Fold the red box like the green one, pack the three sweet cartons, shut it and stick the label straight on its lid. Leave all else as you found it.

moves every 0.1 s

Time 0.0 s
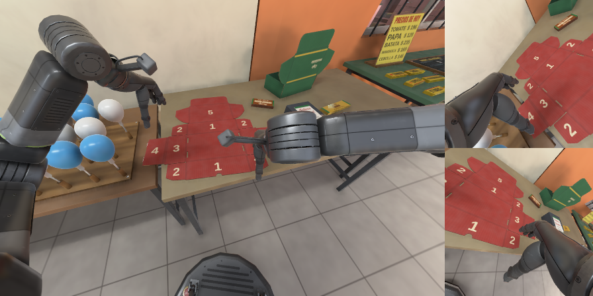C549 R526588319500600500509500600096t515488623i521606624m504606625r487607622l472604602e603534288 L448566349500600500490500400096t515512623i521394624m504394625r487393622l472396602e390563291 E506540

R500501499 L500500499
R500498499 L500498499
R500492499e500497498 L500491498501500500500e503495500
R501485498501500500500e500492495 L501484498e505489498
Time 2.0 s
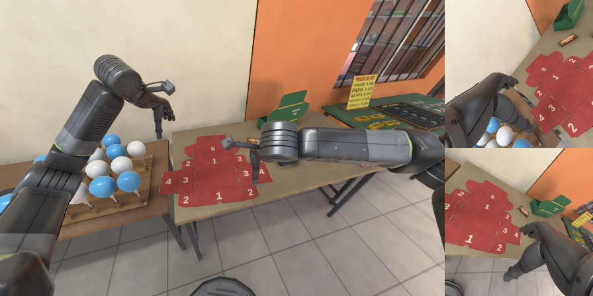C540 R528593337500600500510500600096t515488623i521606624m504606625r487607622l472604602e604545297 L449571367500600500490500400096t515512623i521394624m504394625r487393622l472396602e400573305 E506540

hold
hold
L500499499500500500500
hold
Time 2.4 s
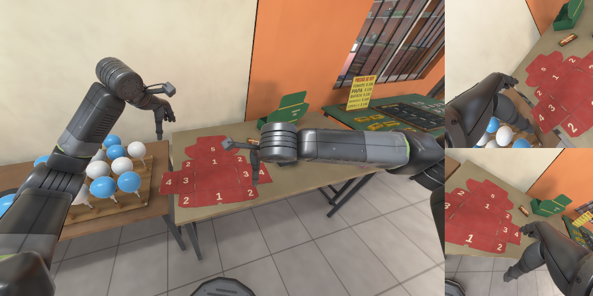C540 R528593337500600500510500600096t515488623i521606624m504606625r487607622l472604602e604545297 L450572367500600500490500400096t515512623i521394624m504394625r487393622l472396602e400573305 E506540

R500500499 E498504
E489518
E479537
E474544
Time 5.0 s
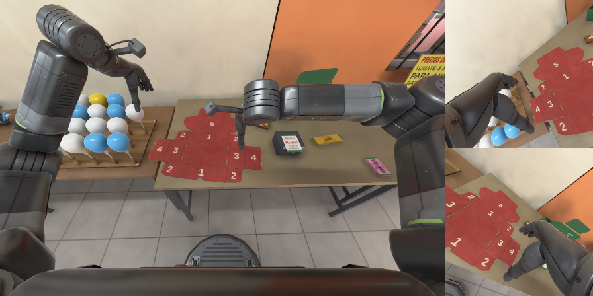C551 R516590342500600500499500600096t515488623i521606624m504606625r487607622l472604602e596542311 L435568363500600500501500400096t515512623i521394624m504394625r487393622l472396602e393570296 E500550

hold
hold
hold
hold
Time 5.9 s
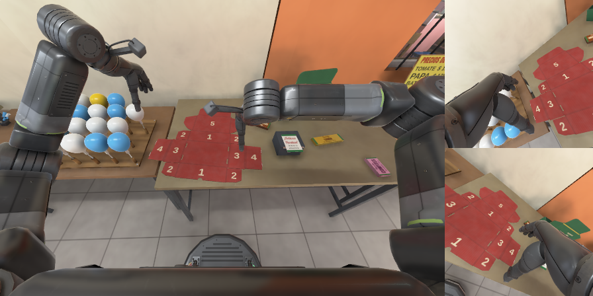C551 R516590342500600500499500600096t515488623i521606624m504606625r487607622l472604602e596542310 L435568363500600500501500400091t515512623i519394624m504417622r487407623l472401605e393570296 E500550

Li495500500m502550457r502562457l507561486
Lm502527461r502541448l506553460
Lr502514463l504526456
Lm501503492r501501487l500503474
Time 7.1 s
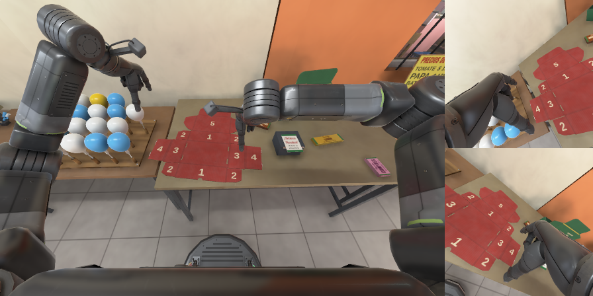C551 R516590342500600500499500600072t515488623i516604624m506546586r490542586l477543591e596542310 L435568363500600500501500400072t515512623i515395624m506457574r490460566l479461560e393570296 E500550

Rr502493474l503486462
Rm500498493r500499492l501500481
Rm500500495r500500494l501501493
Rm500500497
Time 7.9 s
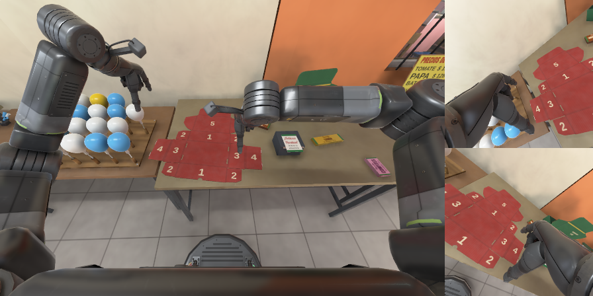C551 R514592340496600495498505600072t515488623i515606624m506543574r490540566l479539560e596543310 L435568363500600500501500400072t515512623i515395624m506457574r490460566l479461560e393570296 E500550

R486514486490497509500
R483516482487497512500e503513499
R479517478484498515500e503515499
R475516475482498517500e505519498
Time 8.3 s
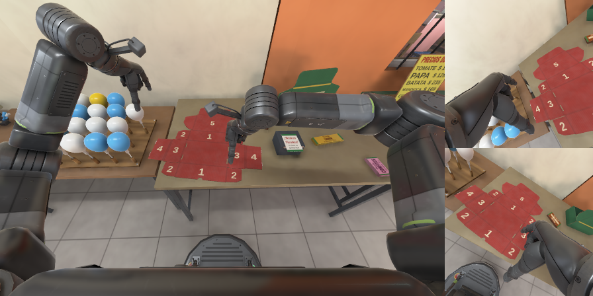C551 R505598331478594473491525596072t515488623i515606624m506543574r490540566l479539560e597548310 L435568363500600500501500400072t515512623i515395624m506457574r490460566l479461560e393570296 E500550

R473513473480498520500e504522497
R471508471478500523500e506525495
R469504470475502526500e506529494
R468495473474504528500e506530492
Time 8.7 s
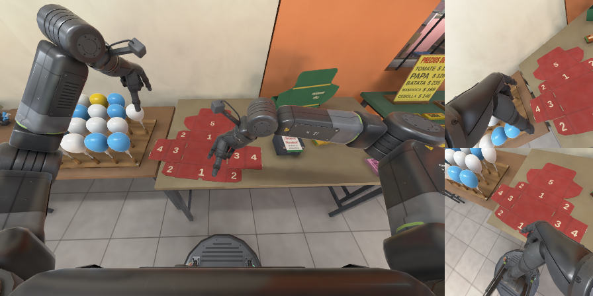C551 R491600317450567445478551583072t515488623i515606624m506543574r490540566l479539560e599559309 L435568363500600500501500400072t515512623i515395624m506457574r490460566l479461560e393570296 E500550

R470489478472507530500e506532490
R472481486471511532500e507533487
R476476496469514533500e508535485
R482472507468518534500e506533484
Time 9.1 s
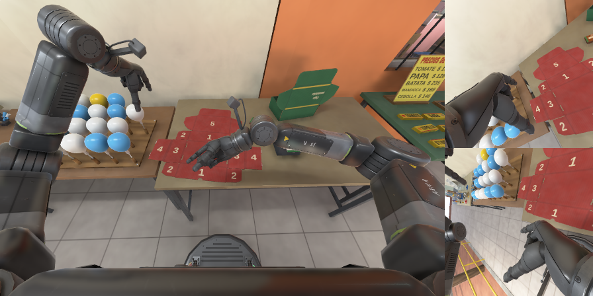C551 R478589313421508439461569561072t515488623i515606624m506543574r490540566l479539560e601573304 L435568363500600500501500400072t515512623i515395624m506457574r490460566l479461559e393570296 E500550

R490471520466521534500e506533482
R498470532465524534500e504533480
R507474543463527533500e501533480
R515480551460529531500e499532480
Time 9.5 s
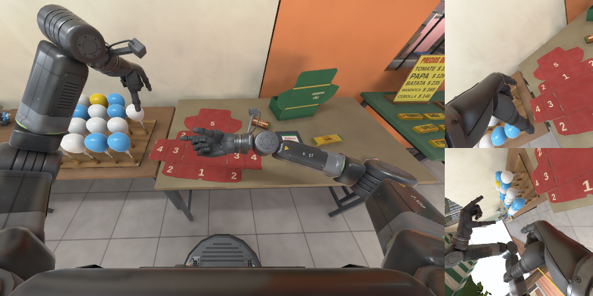C551 R478574330418445484444573539072t515488623i515606624m506543574r490540566l479539560e603587296 L435568363500600500501500400072t515512623i515395624m506457574r490460566l479461560e393570296 E500550

R522490555458529529500e495530482
R527499554458528528500e492528483
R530510550457527526500e490527485
R530521545455524524500e488524487
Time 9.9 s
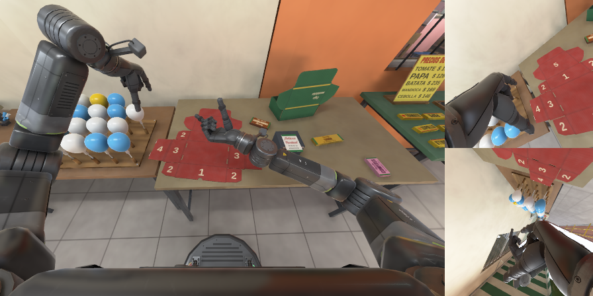C551 R491574356451432555428567519072t515488623i515606624m506543574r490540566l479539560e600599289 L435568363500600500501500400072t515512623i515395624m506457574r490460566l479461560e393570296 E500550

R531530539454522524500e487521489
R531536531454521523500e487519490
R530543523453520523500e487517491
R528546514452518523500e488514492
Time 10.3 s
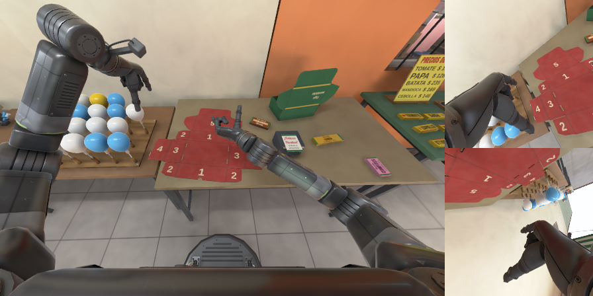C551 R506593370492478597411546503072t515488623i515606624m506543574r490540566l479539560e595607285 L435568363500600500501500400072t515512623i515395624m506457574r490460566l479461560e393570296 E500550

R526545506453517523500e489512493
R524543498455517523500e491510494
R520539490456517522500e492508496
R517533484458516521500e493506497
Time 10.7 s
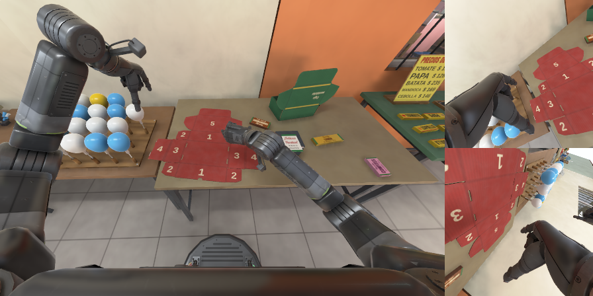C551 R516613368512546588401516505072t515488623i515606624m506543574r490540566l479539560e591611282 L435568363500600500501500400072t515512623i515395624m506457574r490460566l479461560e393570296 E500550

R513526480460514520500e493505497
R511520477463513518500e494505498
R508514475466512516500e495504498
R506509475469510515500e496503499
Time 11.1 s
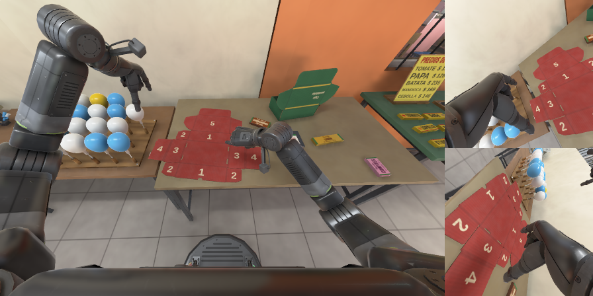C551 R520622357507587549402497520072t515488623i515606624m506543574r490540566l479539560e589613280 L435568363500600500501500400072t515512623i515395624m506457574r490460566l479461560e393570296 E500550

R505504476472509513500e496502499
R504502477475507510500e496502499
R503500479479505508500e497502499
R502499483483504507500
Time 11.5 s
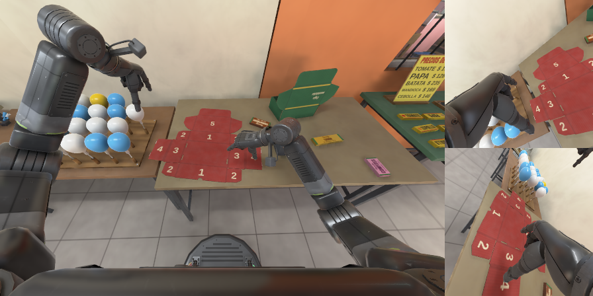C551 R521623346497599516406492532072t515488623i515606624m506543574r490540566l479539560e587614280 L435568363500600500501500400072t515512623i515395624m506457574r490460566l479461560e393570296 E500550

R502498486487503505500
R502498490490502504500
R502499493493501502500
R501500497497501501500
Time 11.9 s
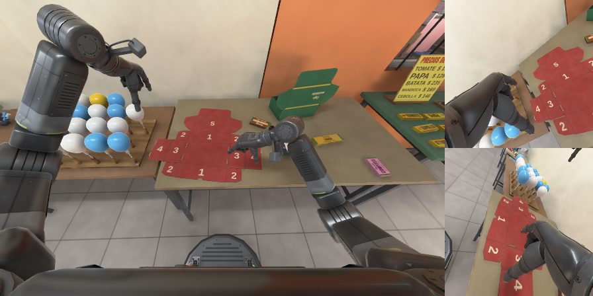C551 R522622342492600503407492535072t515488623i515606624m506543574r490540566l479539560e587614280 L435568363500600500501500400072t515512623i515395624m506457574r490460566l479461560e393570296 E500550

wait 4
R500501499
hold
R500502499
hold
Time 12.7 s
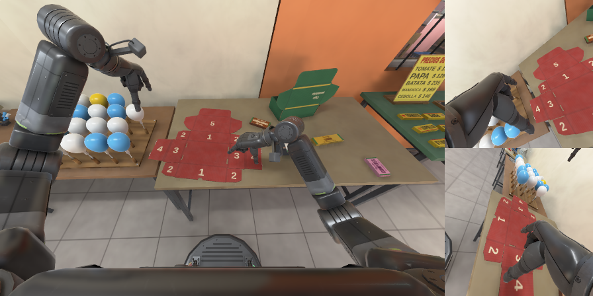C551 R522622341492600503407491536072t515488623i515606624m506543574r490540566l479539560e587615279 L435568363500600500501500400072t515512623i515395624m506457574r490460566l479461559e393570296 E500550

hold
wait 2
R501505500t500503501i500498501 L500510496500507500500t500498501i500502501
R501509499t500506502i500494502m500500499 L500520493501514499500i500505502
R500511499t500501500i500498500m501500500 L500525492501516499500
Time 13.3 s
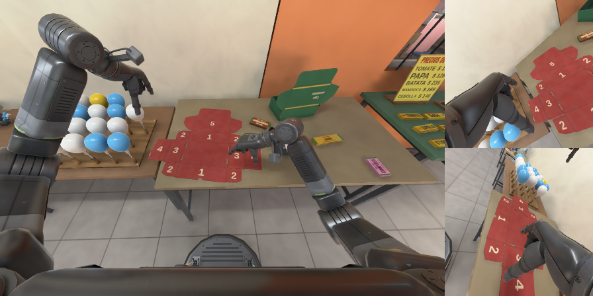C551 R522624341492600503407491536068t515490624i515603625m506543574r490540566l479539560e587615278 L435572362501600500491500400069t515511623i515397624m506457574r490460566l479461559e390573292 E500550

R500512499t500505501i500496501 L501524492501516499500t500494501i500509502m500500499
R500512500t500505501i500496501 L501524492501516499500t500496501i500502500m500499500
R500511500t500514503i500489502m500500497r500500497l500500498 L500524492501516499500t500495501i500502500m500499500
R500511499t500504500i500501499m499500500r500501500l500499500 L500524492501517499500t500485503i500511502m500500498r500499498l500500498
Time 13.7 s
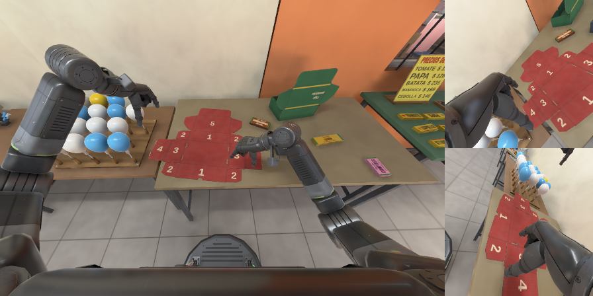C551 R522629342492600503407491536055t515498625i516592627m507543574r490540565l479539559e588616277 L435582359502600502467502405062t515506624i515402626m506456574r490460566l479461559e386579285 E500550

R500511499i500502498r500500501l500500501 L500524492501516499500t500497500i500504500m500501500r500499500l501500500
R501511499i500504497l500500501 L501525493501516499500t500501499r500500501l500500501
R501511499t500501499i500498498 L500524493501516499500t500503498
R501512500i499500499 L500524492501516500500t500496499i500501499
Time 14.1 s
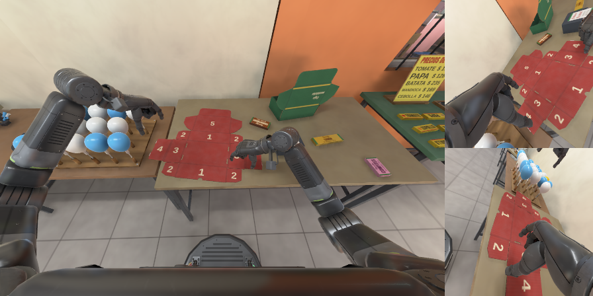C551 R522633341492600503407491536053t515499625i516591626m506543574r490540566l479539560e588617274 L436593356504600502446504416055t515501625i515407626m506457574r490460566l479461560e383583278 E500550

R500512500t499504500i499495495e496504496 L500525492501516500500t500494498i500503499
R500512499t500504498i500495494 L501525493500517499500t500497499i500504498
R500511499t500505496i500495492 L501524493500517499500t500497497i500505493
R501511500t500505494i500497494 L501524492501516499500t500495493i500505492
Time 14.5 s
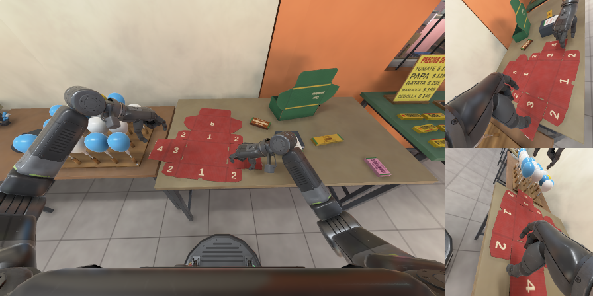C551 R522638341492600503407491536044t515505623i515585619m506543574r490540566l479539560e587619272 L436603353505600502426505432046t515496623i515413623m506457574r490460566l478461560e382586274 E500550

R501511500t500504493i500496492 L500524492501516499500i500504492
R500511500t500504492 L500524492501516500500t500497494i500503494
R500511500t500505491i501496493 L501524493501516500500t500496498i500503500l501500499
R500512499t500505492 L501525493501516499500t500488498i501510499m500500498r500500498l501500498
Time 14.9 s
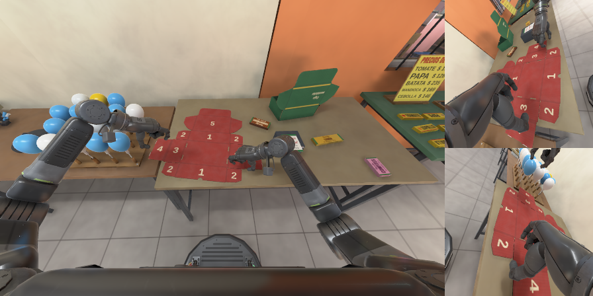C551 R522642342492600503407491536036t516511613i516580610m506543574r490540566l479539560e587620271 L436613350506600503413507452037t515490616i515418615m506457574r490460566l479461560e383589271 E500550

R501512499t501505494i501495497 L500526493501516499500t500496492i500504493m500499500r499500500l501500500
R501511500t500504496 L499528494501516500500t500499493i500501493l500500501
R501510500t500503499i500499500 L498533495500516500500t500502494i500498495r500500501l500500501
R500507500t500506499i500496499m500500498r500501498l500500498 L496540499500514499500t501499497i501502499m500500501
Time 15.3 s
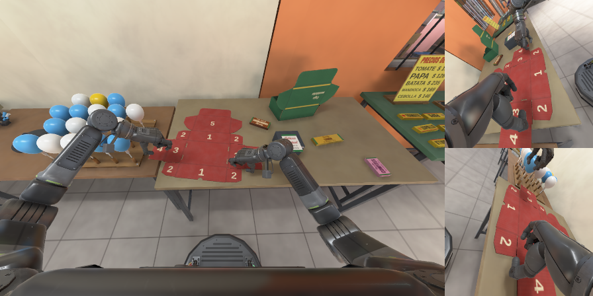C551 R522647341492600503407491536028t516517607i516576608m506543574r490540566l479539560e586620270 L435625347508600502404508474031t515485609i516422608m506456574r490460566l479461560e386593271 E500550

Rt501502500i500499500m501500500r500501500l501500500 L493545504501511500500t500499499i500500499
Rm500500501 L492545507501506500500t501494498i501505498m500500498r500500498l500500498
Rt500499500m500500501r500500501l500500501 L492539509t500499499i500501499m500501500r500500499l500501500
Ri500501500 L494526507t500499499i500501500r500499500
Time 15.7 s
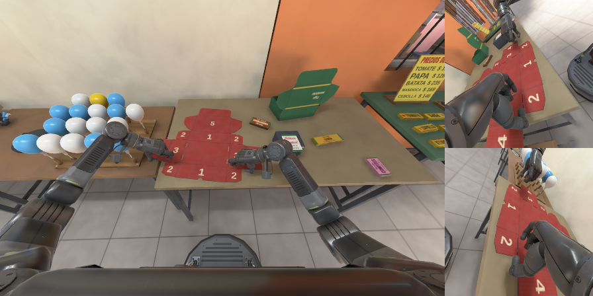C551 R522647341492600503407491536025t517519607i516574607m506543574r490541566l479539560e586620269 L432643350509600501402509484025t516481606i517426607m506456573r490460565l479461559e391598273 E500550

L496514504m500500501r500500501l500500501
L499506501
L500503500
hold
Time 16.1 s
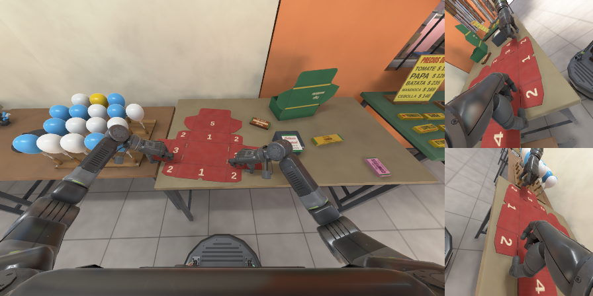C551 R522647341492600503407491536025t516519607i516575607m506543574r490541566l479539560e586620269 L431647351509600502402509484026t516482606i516425607m506456574r490460566l478461560e392599274 E500550

hold
hold
R500518500500499500500 L501518500
R500534501 L501533500
R500532501 L501532500
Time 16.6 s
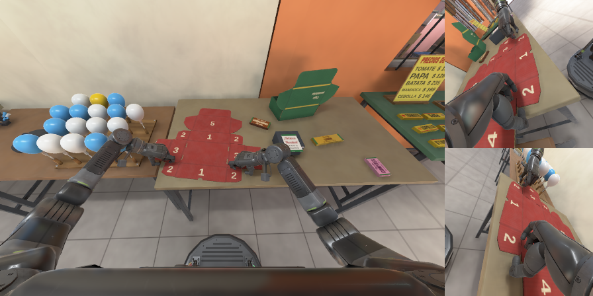C551 R522654342492600503407491535025t516519607i516575607m506543574r490541566l479539560e586621268 L431654351509600501402509484026t516482606i516425607m506456574r490460566l478461560e394601274 E500550

R500519501 L500518501
R500509499 L500509500
R500509499 Lt500501500
Rt501498501 Lt501501501
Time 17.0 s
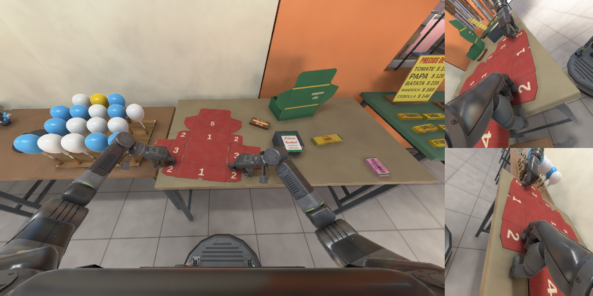C551 R522657343492600504407491535025t516520606i516575607m506543574r490541566l479539560e585622269 L431657352508600502402508484025t516481606i516425607m506456574r490460566l478461560e395602276 E500550

hold
R499508499 L502508499
R496506500 L505505499
R493503500 L508503499t500502501
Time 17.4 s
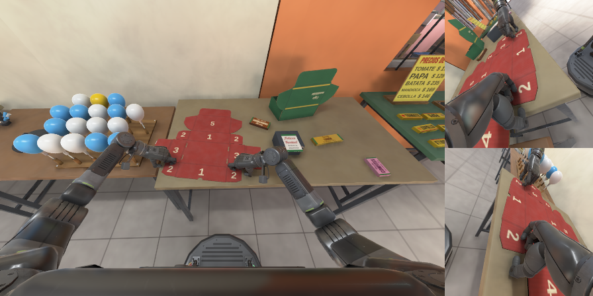C551 R521657343493600504407492535026t516518606i516575607m506543574r490541566l479539560e585622269 L431657352508600502402508484025t516481606i516425607m506456574r490460566l478461560e395602275 E500550

R490503500 L511502499
R490502500 L511502498
R493500500 L508500498
R497497500 L504497499
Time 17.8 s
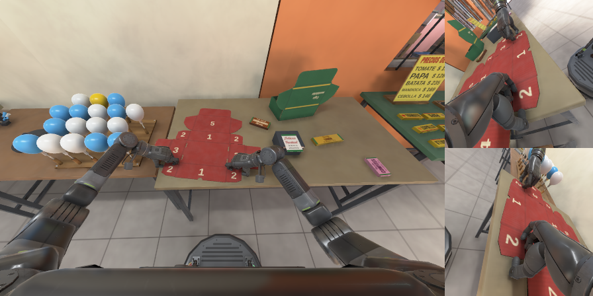C551 R518657343493600503407492535027t516517607i516575607m506543574r490541566l479539560e583622269 L435657351508600502402508484028t516484607i516425607m506456574r490460566l478461560e396603275 E500550

R497494499 L504494499t501498500
R497491499 L504491499
R496489500t501502499 L505490499t501497499
R496489499t501503499 L506489498t502496498
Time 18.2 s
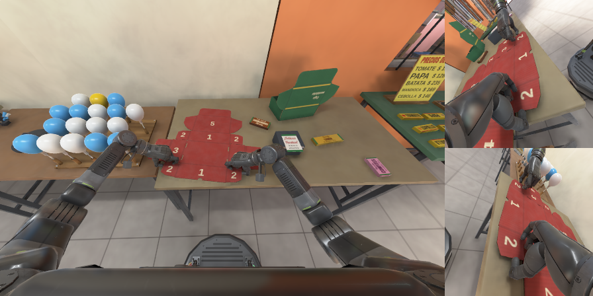C551 R518654342492600503407492535028t516516608i516575607m506543574r490541566l479539560e583621270 L435654351508600502402508484028t516484608i516425607m506456574r490460566l478461560e395602274 E500550

R497492495t501504498 L506492493
R500497489500499500500 L507497486500499500500t502495497
R502499482t502505498e504504487 L509500479500498500500
R504500478500498501500 L511500473499498499500t502495497e486499478
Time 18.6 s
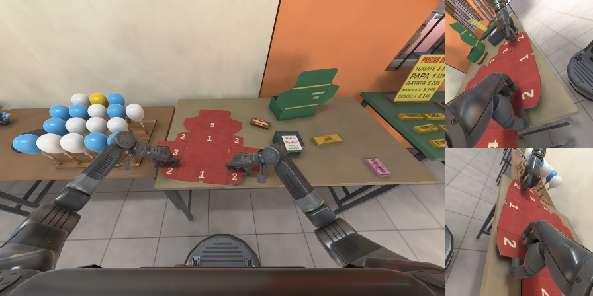C551 R519651339493600503406492534028t515517607i516575607m506543574r490541566l479539560e585622267 L436651346508600502402508483027t516483607i516425607m506456574r490460566l478461560e392602269 E500550

R506500476t502505498 L513500470499498499500
R507500476499498501500 L516500469500498499500
R509500477499498501500t503505497 L518501470500497499500t503497498
R511500479500498500500 L520501472
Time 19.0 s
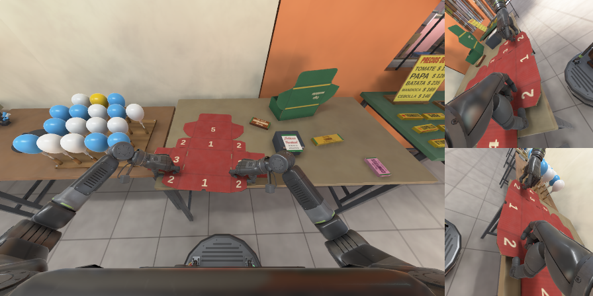C551 R523651329492600503405492531027t515518607i516575607m506543574r490541566l479539560e591622260 L441651334508600502402508480025t516481606i516425607m506456574r490460566l478461560e386601260 E500550

R513500482500498500500 L523501475499498499500t503497499
R514500484499497501500 L524501478499497499500
R514501488t503503498 L525501481
R515501490500498501500 L526501484500498498500t501497499
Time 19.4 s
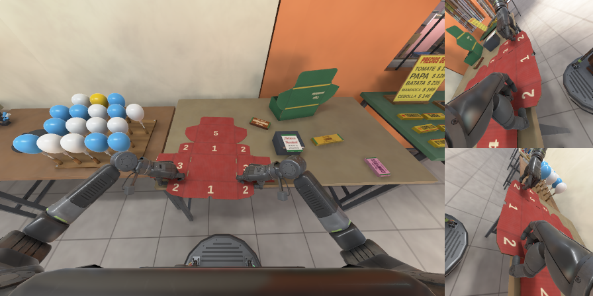C551 R531651323492600502404492528025t517519606i516575607m506543574r490541566l479539560e598620254 L448651325507600502403507477026t517482606i516425607m506456574r490460566l478461560e385601254 E500550

R515501493 L526501488500498498500
R515501496500499500500t501503499 L525501491500498499500
R514501498499499500500t500502499 L524501494500498499500
R512502500499499500500 L521501496
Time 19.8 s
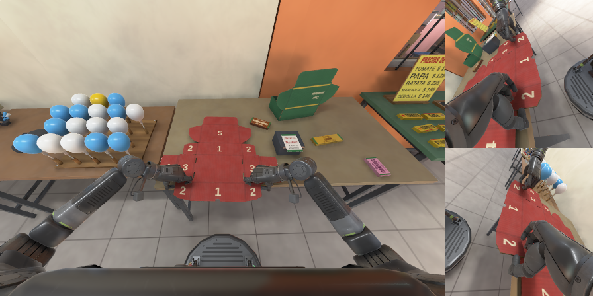C551 R539650322492600502404492526024t518520605i516575607m506543574r490541566l479539560e603617252 L456650322508600503404508475026t517482606i516425607m506456574r490460566l478461560e386604254 E500550

R509502500500499501500t500501500 L518501497
R505500500500499500500t501501500 L515500498500499500500t501496498
R496494500500500497500t501501500e496501505 L515494498499499503500
R487488500500500493500t500501500 L518488499499499507500
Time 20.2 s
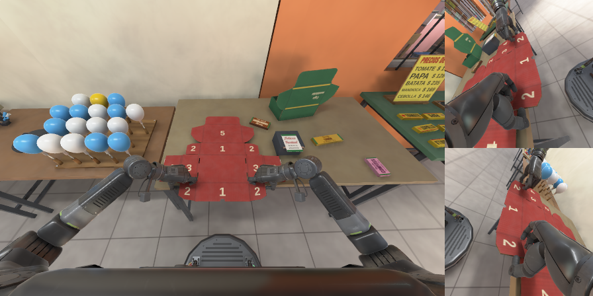C551 R542649322494600502403494525025t518519606i516575607m506543574r490541566l479539560e605616252 L461649321505600502404506474025t517481606i516425607m506456574r490460566l478461560e388605256 E500550

R481486500500500489500 L521486500500500511500
R478488500500500486500 L524488500500500513500t500497499
R477490500500500488500t499502499 L525491501500499512500
R478494501500501493500t499502500i500499500 L523495501500499507500t498499500
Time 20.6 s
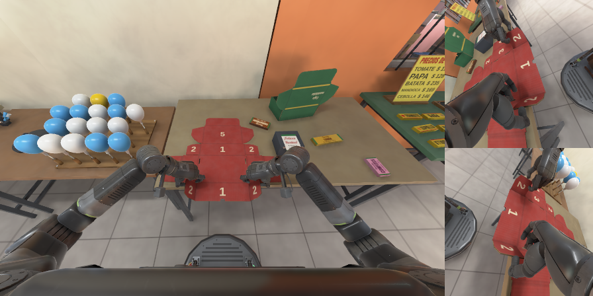C551 R534643322512599503404511524026t518519606i516575607m506543574r490541566l479539560e599617262 L469642321488599502404489473024t519480605i516425607m506456574r490460566l478461560e395607267 E500550

R479502502500500503500 L521503501500500496500
R481509502499500513500t499500500i500498500 L519510502500500487500t497501501i500502500
R483509501499500518500t499502500r500500499 L517509502500500482500t499499501
R484504499500500519500t500504499i501496499m500500497r500500497l500500498 L516503500501500481500t500496500i501504499m500500497r500500498l501500498
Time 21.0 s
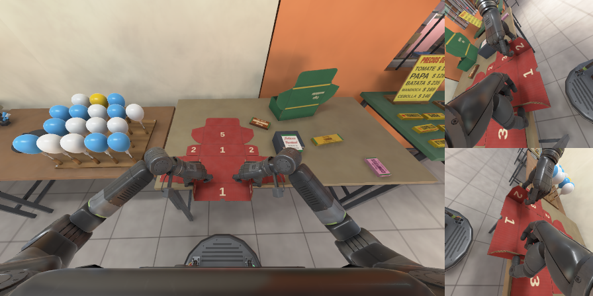C551 R526644322498600501403498524024t516519606i517573607m506543574r490541566l479539560e595620260 L477644322502600502404502474024t516480606i517427607m506456574r490460566l478461560e398610265 E500550

R486502499501500518500t500505499l501500497 L514502499501500482500i501504499r500500497l501500497
R488503499501500518500t501506499i501495499m500500497r500500497 L512503499500500482500t501493499i501506499m500500497r500500497
R489505499500500518500m500500497r500500497l501501498 L512505499500500482500t501496499i500503500m500500497r500500497l500500498
R489508499500500518500t501503500i500498500e489509483 L511507499500500482500r500499498l500499498
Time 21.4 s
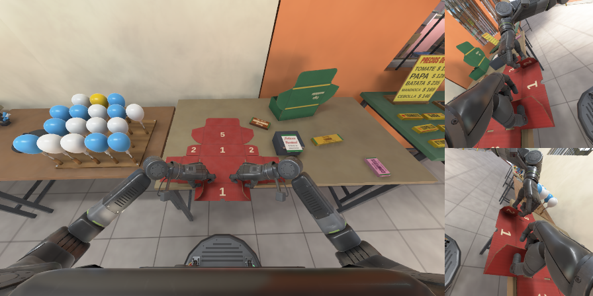C551 R519645322472596502407472524017t516524605i518568606m506543570r490541562l479539557e594622253 L484645322528596503408528474015t517475606i518432606m506456570r490460563l479461557e398613258 E500550

R489510500500500518500t501502500i500499500r500500499l500501499 L511510499500500481500t501498500i500501500m500500499l500499499
R490512500500501518500t501502500i500498500m500500501 L510513500500500482500t500498500i500502500
R491516500500501515500t500503500i500497500m500500501 L509516500500499485500t500496500i500503500
R492518500500500511500t500504500i500496500m500501500 L508518500500499489500t500496499i500504499
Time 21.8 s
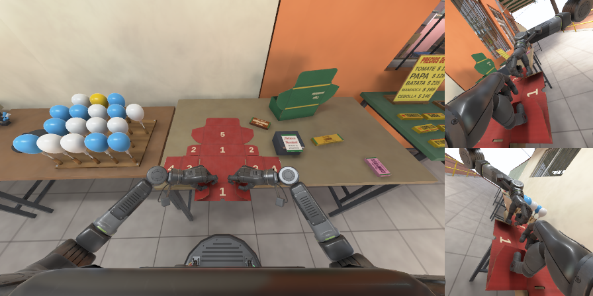C551 R514649322448586502417450525013t517527605i518566606m506543570r490541561l479540556e588626247 L489649321552585503418551473012t517472605i518434606m506456569r490459561l479460556e403619251 E500550

R494515500500500507500t500505499i500496499m500500499r500501499 L506515500500500494500t501495499i501504499m500500499r500499499l500500499
R497509500500500502500t501505499i501496499m500500498l500500499 L503509500t501496499i501504499
R503494500500500495500t500502500i500499500m500500501r500500501l500500501 L498495500500500505500t500499500i500501500m500500501r499500500l501500500
R509478501500500489500t500497501i500504501m500500502r500499503l500499502 L492479501500500511500t499503501i499496501m500500504r500501503l501501502
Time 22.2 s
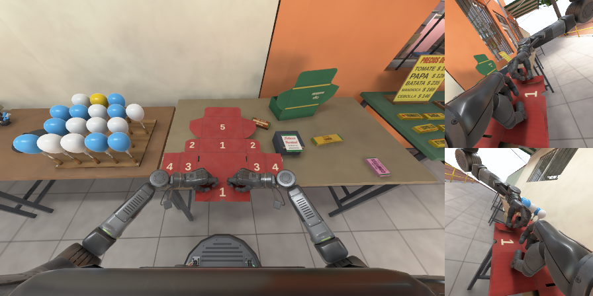C551 R513651321446584502419447525006t518532605i518562606m506544569r490541561l479540555e587626247 L490651321554584503419553473005t518468604i518438605m506456569r490459561l479460555e405620251 E500550

R512472501500500485500t499492503i498508502m500500505r500499505l500499504 L488471502500500515500t499508503i498491502m500500505r500501505l500501504
R512473501500500482500t500495502i499504502m500499504r500499503 L488473500500500518500t499505502i499496502m500500502l500501504
R514474501500500481500t499492501i499507501m500500503r500500502 L486474501500500518500t499508501i499493501m500500502l500500502
R518475502500500482500t500497499i500502500 L482475502500500518500t500503500i500498501l500500501
